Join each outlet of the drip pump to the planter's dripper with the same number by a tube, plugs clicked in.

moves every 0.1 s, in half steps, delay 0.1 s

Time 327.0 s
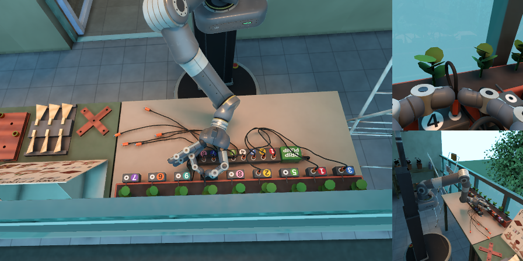C565 R489721308467521408406500534002t500485658i530620661m500510660r470616665e469621396

R499508502i500494504m500492495r500499500
R499510502t500507497i500499501m500491495
R499514502m500490494
R499518502t500507496i500499500r500496503
R499522504t500508496i500501499m500488494r500495504
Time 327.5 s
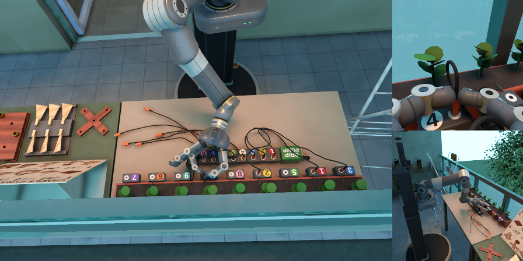C565 R489721308467520408406500534002t500485658i530615665m500510660r470615665e469622396

R499528504m500488493
R497526503502500499500t500509495m500487492r500498501
R497530503m500486492
R497532503
Rt500510495i500503497m500484491r500498501
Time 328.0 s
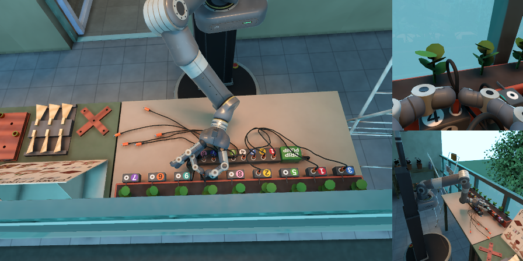C565 R490723308468519407406500533002t500485658i530612668m500511660r470610668e468624395

hold
Rt500511494i500503498m500483490r500497502
R496530501
R496522501i500504497m500482489r500497502
R498514501t500512493i500501499m500481488r500497502
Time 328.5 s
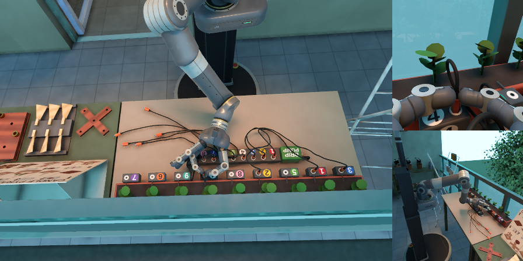C565 R490723308468519407406500533002t500485658i530611668m500511660r470608669e468624395

R498504501
R498498501t500513493i500498501m500480487r500497502
R500496500t500513492i500496503m500479486r500497501
Rt500514492i500495503m500478486r500497501
Rt500513492i500494504m500480487r500496502
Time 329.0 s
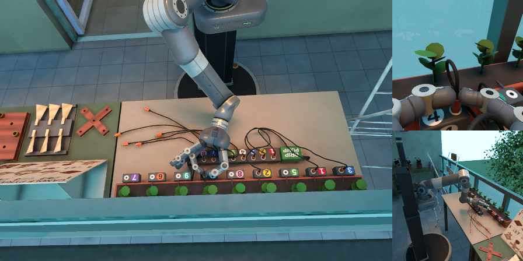C565 R490722308467521408406500533001t500486658i530611668m500510660r470604672e469622396

Rt500510495i500495503m500485491r500493504
R500500500t500509495i500495503m500487492
R500502500t500505496i500501499m500492494r500501499
R500504500t500497499i500512492m500502497r500516490
R500506500t500491501i500515490m500510499r500523485
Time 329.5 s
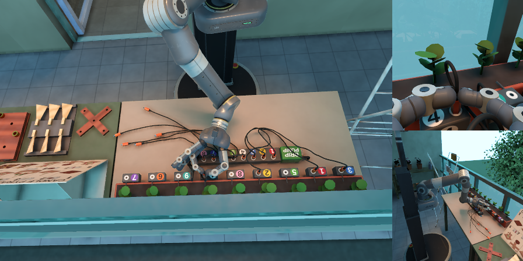C565 R490722308467521408406500533001t500486658i530604672m500510660r470598675e469622396

Rt500490501i500513490m500512500r500519487
Rt500490502i500507494m500511502r500514490
Rt500495500i500505496m500505501
Rt500498499r500504497
Rt500500499
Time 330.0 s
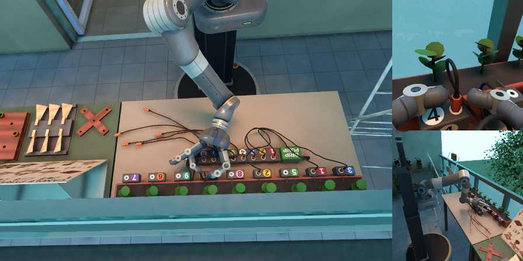C565 R490723308467521408406500533023t500476659i530618663m500522660r470624657e469623395

Ri500505496m500499500
R501494502i500504496
R502488506i500503497
R503484512
R506478515
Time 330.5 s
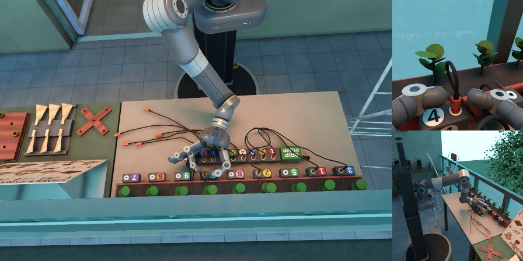C565 R490721309467521408406500533023t500475658i530624658m500522660r470625657e469622396

R507464519503498503500
R507452525506494507500
R502442539511490512500
R493434551515488517500
R480440557518486522500
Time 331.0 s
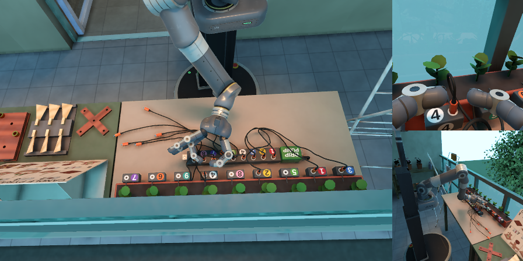C565 R491711316470524408404493529022t500475658i530625657m500521660r470625657e470608402

R466452559521484524500
R449468548523484523500
R435482536523486525500
R428494531525486525500
R422504535524486523500
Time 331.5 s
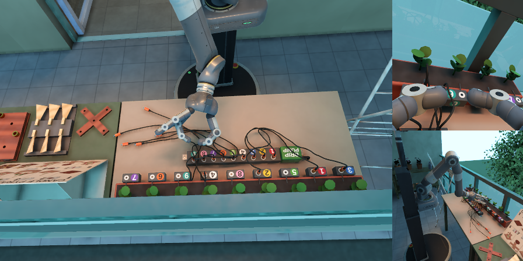C565 R480699330477536409406468511022t500475658i530625657m500521660r470625657e474583422

R422508543524486523500
R425512546526488522500
R430512549528488522500
R434514554528488522500
R436514558528490520500
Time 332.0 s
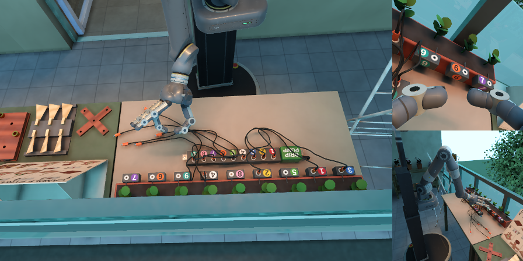C565 R459702342479552417416448488022t500476658i530625657m500521660r470625657e474574436

R440512557529490517500
R447512557531490517500
R450512561531490517500
R454512562531488517500
R460512562533488516500
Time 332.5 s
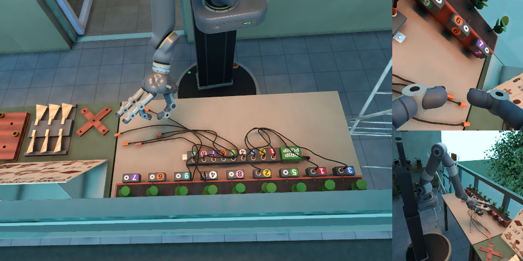C565 R443706359476570432428440464022t500476658i530625657m500521660r470625657e477569444

R465512563533490514500
R469512562532490512500
R470516561534490512500
R473520557534488510500
R476528550535488509500
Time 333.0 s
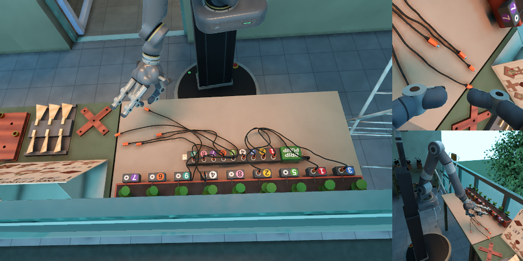C565 R433710377473584453442447438022t500476658i530625657m500521660r470625657e481566448

R474536544535488509500
R478540528533488508500
R481546523533488506500
R484548517534486506500
R488550509534486506500
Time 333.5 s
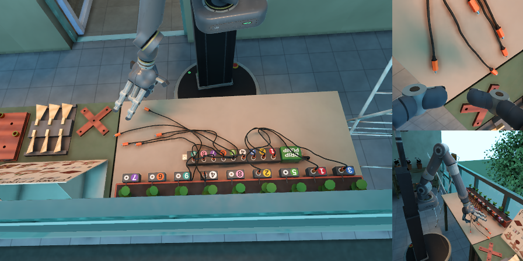C565 R427721389471593478455466417022t500476658i530625657m500521660r470625657e483570437

R495552503533484506500
R498552501533484506500
R500548500528486505500
R501542498521488503500
R502532499513494503500
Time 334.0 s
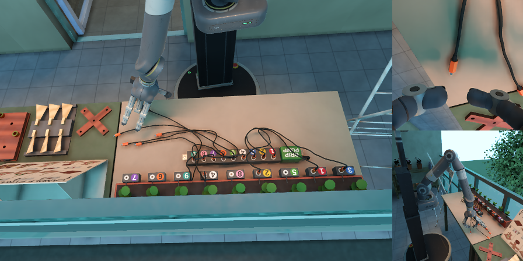C565 R425735391468595503469492405022t500476658i530625657m500521660r470625657e484582417

R500522500507498502500
R500512500
hold
hold
R502498499
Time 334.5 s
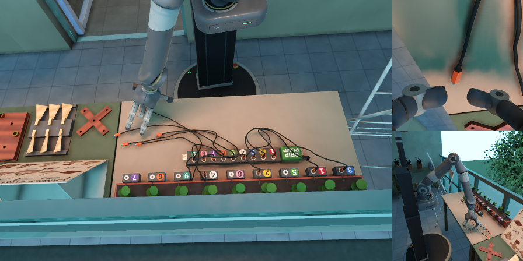C565 R425741391466594508472499404022t500476658i530625657m500521660r470625657e485588411

hold
hold
R499508498500506500500
R499518496500512500500
R501528496500518500500
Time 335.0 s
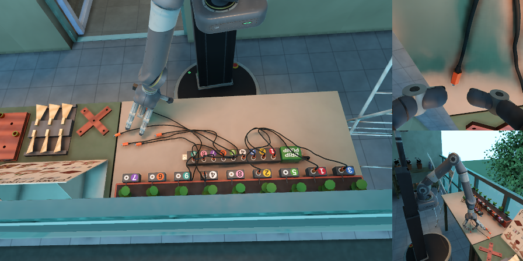C565 R425742391467594509469499405022t500476658i530625657m500521660r470625657e485588411

R501532496500522500500
R499528498500520500500
R499522498500514500500
R500516500
R500510500
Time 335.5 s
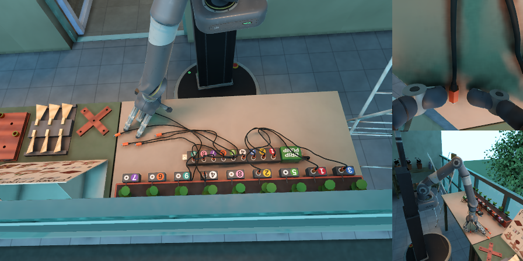C565 R425749390469594515454499411022t500476658i530625657m500521660r470625657e483595405

R501508502500500500500
Ri500497502
Rt500500501i500497503
hold
R500504500t500503501m500496500
R500502500t500504501i500498502m500495500
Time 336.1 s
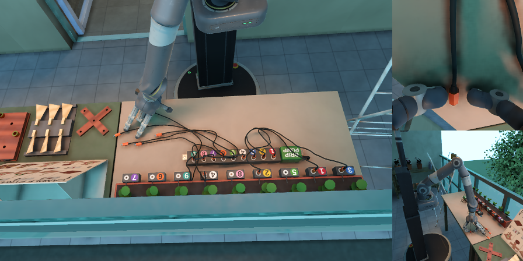C565 R425749390469594514454498411022t500476657i530627655m500521660r470625657e483596404

R500500500t500504501
Rt500504500m500495500
Rt500504500m500495500
Rm500495500
Rt500504500m500495500
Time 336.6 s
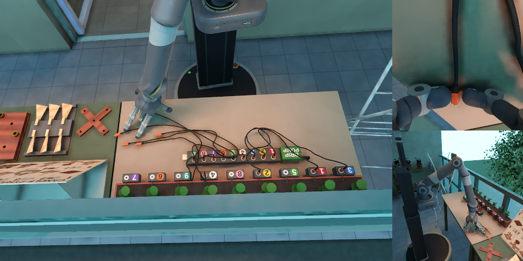C565 R425749390469594514454498411010t500481658i530626655m500515660r470625657e484596404

Rt500504500m500495500
R500500500t500502498i500498502m500495497r500499500
R500496500t500501498i500496503r500498502
R500490500t500504498i500495504m500493496r500497502
R500480500t500505498i500495504m500493497r500494505
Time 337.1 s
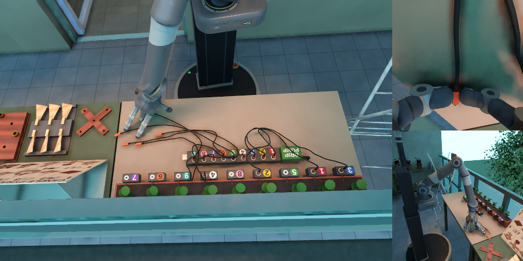C565 R425749390469594514454498411005t500483658i530625657m500511660r470623658e484595405

R502472499500502500500i500493506m500493497
R506458500494506500500i500493505m500492496r500492506
R509448502485512500500t500506497i500492506m500491495r500492506
R511442501480518501500i500492506m500490495r500492506
R515440500475522500500t500507497i500492505r500492505
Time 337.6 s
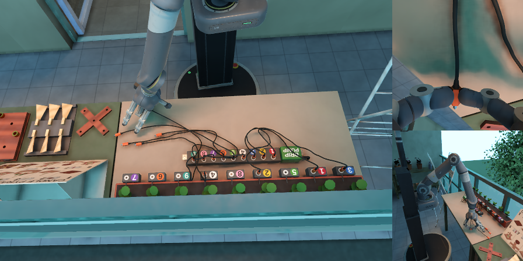C565 R426739390469595510449493414004t500483658i530615665m500511660r470614665e485587412

R516440500471522499500t500507496i500492505m500489494r500493504
R515440502471520501500i500492505m500488493r500494503
R515440500471520501500t500508495i500492504m500487492r500493504
R514442492471520499500t500509495i500492504m500486492r500492504
R509442485469520500500i500494503r500493504
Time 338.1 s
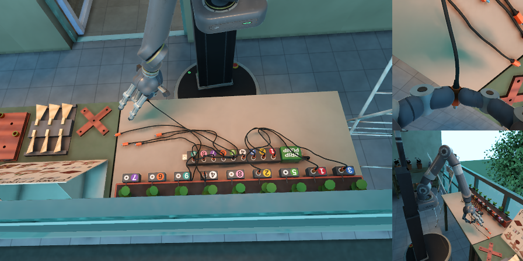C565 R430722389468594491434471431004t500484658i530603672m500511660r470604672e491572428

R504444476469518500500i500495502r500495503
R499454463469518500500m500485491r500497502
R492464454469516500500i500497502r500497501
R488472445468516498500t500510494i500499501m500484490
R483480442468514498500t500511494m500482489
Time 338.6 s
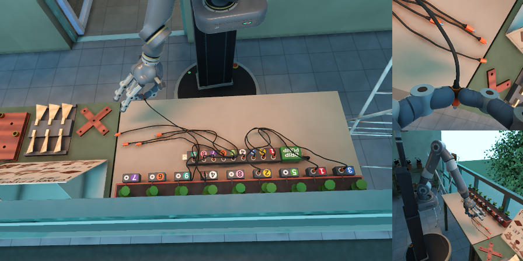C565 R431709382465589471424455453003t500484658i530595675m500511660r470596676e495565441

R481488441467514498500t500510494i500499500m500484490
R480494439466512496500t500512493m500481488
R478496440466512494500m500480487
R476496440464512495500t500513492i500502499r500502499
R478498440463510493500i500503499m500479486r500503499
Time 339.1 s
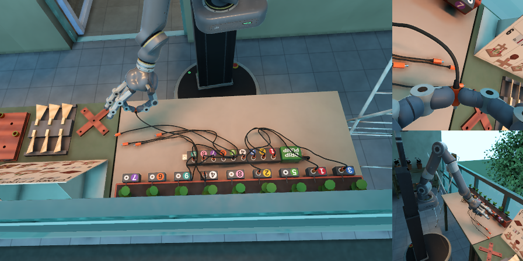C565 R425704364462577448417447482003t500484658i530594676m500510660r470594676e486568440

R480500439465508493500t500514492i500504498m500478486r500504498e455528477
R481500441466508490500m500477485
R484504440466508490500t500515491i500502499m500477484
R484506440465508491500
R484510438464508489500t500515490m500476482
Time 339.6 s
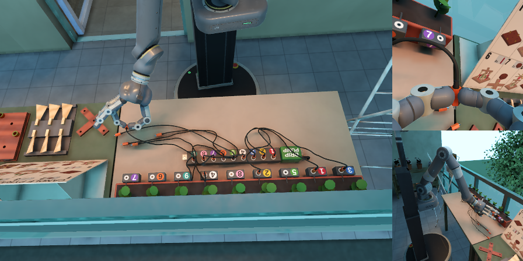C565 R419704346461560430412452507003t500484658i530598674m500510661r470598674e473576434

R488514439465508486500
R491518442467508486500t500516489i500498501m500474481r500499501
R494522444467508486500
R496524443467508486500t500517489i500497501m500473480r500497501
R496528443467508484500
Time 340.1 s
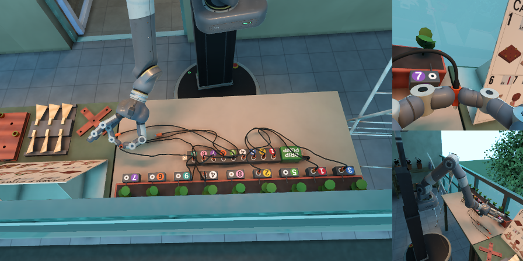C565 R416707329461540417409470528003t500484658i530598675m500510661r470598675e459590426

R500530444469508483500
R501532448471508483500
R502532452471506485500i500499501r500499501
R502526460480504489500
R502520468488504493500
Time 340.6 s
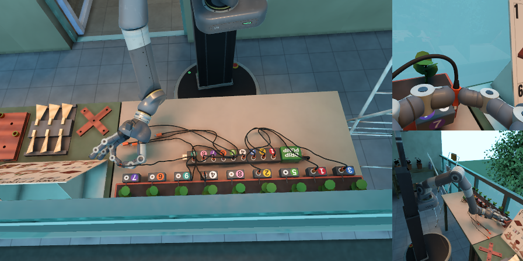C565 R415714314459521411409494540003t500484658i530596675m500510661r470596675e446611418

R503512479
R502510485
Rt500515491i500498501m500476484r500498501
R501502498t500512493i500495502m500481488r500495502
Rt500509495m500486492
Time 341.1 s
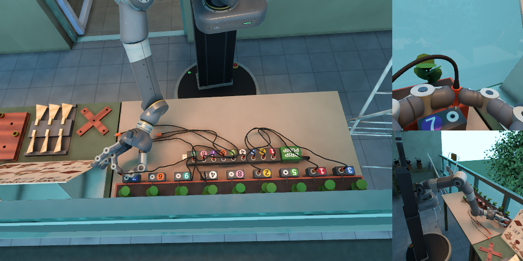C565 R416718308458517411409500542003t500484658i530594676m500510661r470594676e445618415

Ri500499500r500499500
Ri500502499r500502499
hold
hold
hold
hold
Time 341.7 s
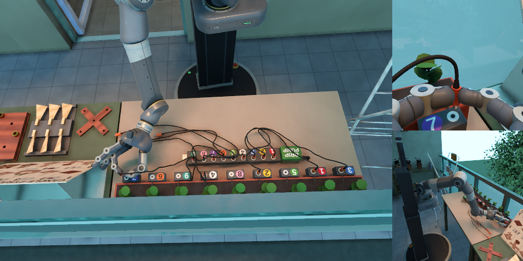C565 R416718308458517411409500542003t500484658i530593677m500510661r470593677e445618415

Ri500502499m500485491r500502499
hold
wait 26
R501506498492510502500
R503514497486520504500
R505522497485522504500t500510494m500484490
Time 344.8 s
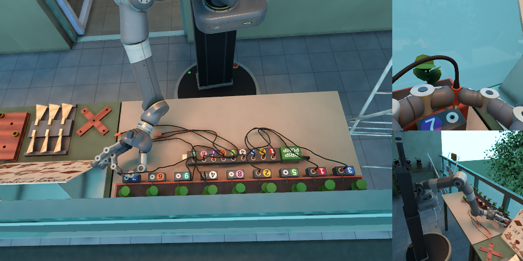C565 R416718308456515412411500545003t500484658i530594676m500510661r470594676e444620415

R502520499485522506500t500512493m500481488
R501516502491514504500t500513492m500479486
R500510500t500515491m500477484
R500508500t500512493i500498501m500481488r500498501
R500508500t500509495m500485491
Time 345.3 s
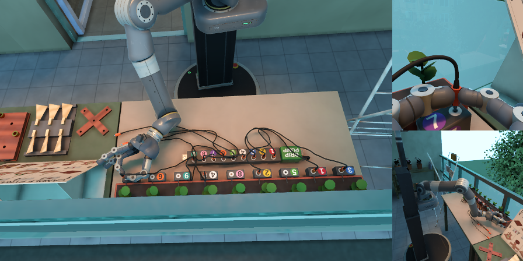C565 R416723308443505418418502557003t500484658i530594676m500510661r470594676e443633411

R502508501i500499501r500499501
R503508503
R503510503t500511494i500501500m500483489r500501500
R505510505t500513492m500480487
R505512503t500514491m500477485r500501499
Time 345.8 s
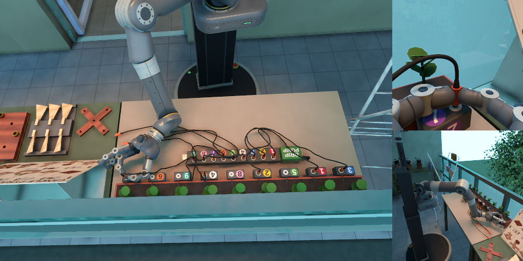C565 R416724308443505418418502557003t500484658i530594677m500511661r470594677e443634410

R504514499t500516490m500475482
R502514499t500517489m500472480
R501514502t500518488m500471479
R501512504
R502512506
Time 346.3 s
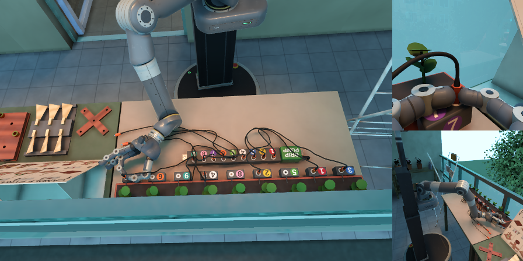C565 R416726308443504418418502557002t500485658i530594677m500511661r470594676e443636410

R503516503
R502520501
hold
hold
R502514501
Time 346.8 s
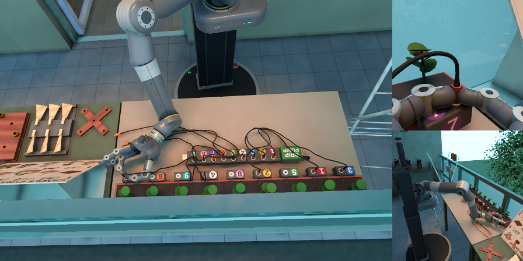C565 R416726308443504418418502557002t500485659i530594677m500511661r470594676e443637410

R501508502
R500502500
R500498500
R500496500e505490497
Rt500517489m500472480
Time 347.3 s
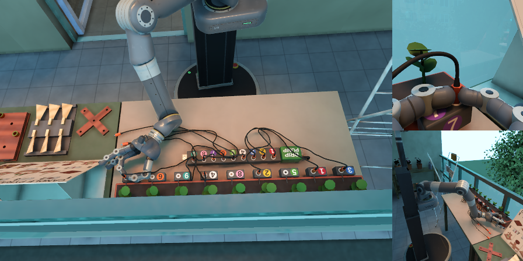C565 R416726308443505418418502557002t500485659i530594677m500511661r470594676e443636410

Rt500515491i500499500m500476484r500499501
Rt500516490m500474482
Rt500517489i500501500m500473481r500500501
R500500500t500511492i500509496m500481486r500508496
R500502500t500500498i500517491m500498495r500517491
Rt500492500i500523486m500510498r500527482
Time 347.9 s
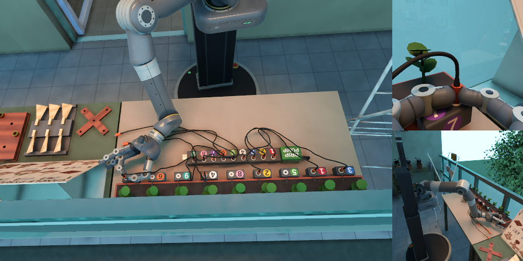C565 R416726308443505418418502557002t500485659i530598675m500511661r470598675e443635409

Rt500490501i500517489m500512499
Rt500490501i500515488m500512500r500514489
Rt500495500i500509492m500505501r500507494
Rt500499499
hold
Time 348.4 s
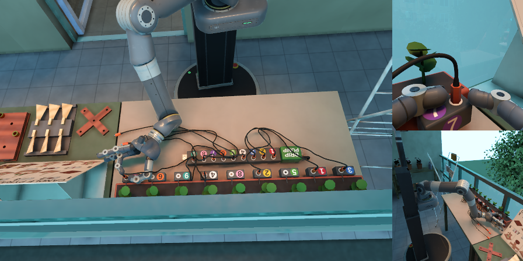C565 R416726308443505418418502557024t500475658i530623658m500523660r470624658e443636409

R503500503
R506498507
R507496513
R509494520
R509494529505500505500
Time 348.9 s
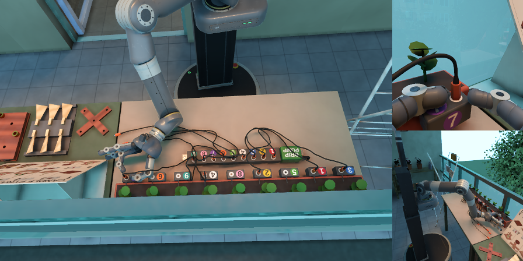C565 R418726310443505418418502557023t500476658i530624657m500522660r470624657e443635410

R508492539514498513500
R508492546520498520500
R506490546524498523500
R500492541527498524500
R494492539526498522500
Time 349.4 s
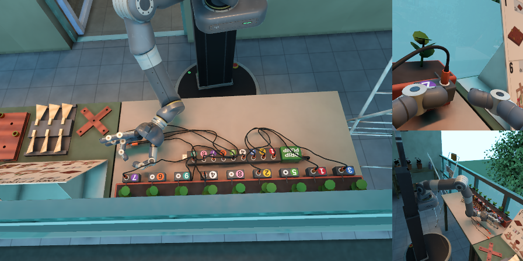C565 R420724322443510418418479554023t500476658i530624657m500522660r470625657e444626412

R487494538528498520500
R484492535530498521500
R481492532530500519500
R478492528529500517500
R478492526531498517500
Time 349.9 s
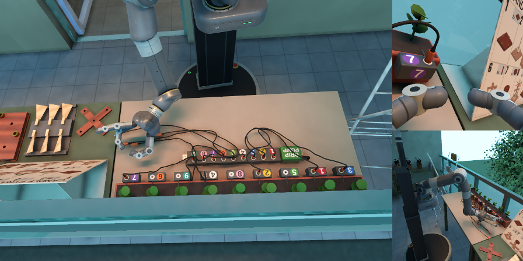C565 R415722332442521422425450543023t500476658i530624657m500522660r470625657e450614413

R476492527531498517500
R477494524533498516500
R475494523535498514500
R475494523534498512500
R475492523534498510500
